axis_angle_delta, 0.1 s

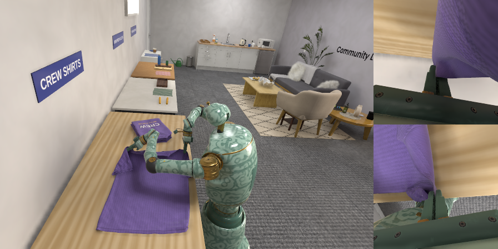R 371 -53 898, -6 25 -97, 44 -86 -25, 3. L 725 127 900, 73 35 -59, -38 92 9, 3. Base. Camera -51 1146 1781, 30 -83 -46, -92 -38 9

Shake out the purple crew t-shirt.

right position: 1.3 -2.4 -2.8; rotation: 0.72 0.69 0.08 3.7; gripper: 0.0
left position: 1.2 -2.5 -2.8; rotation: -0.04 1.00 -0.03 2.2; gripper: 0.1
base: 0.0 0.0 0.0
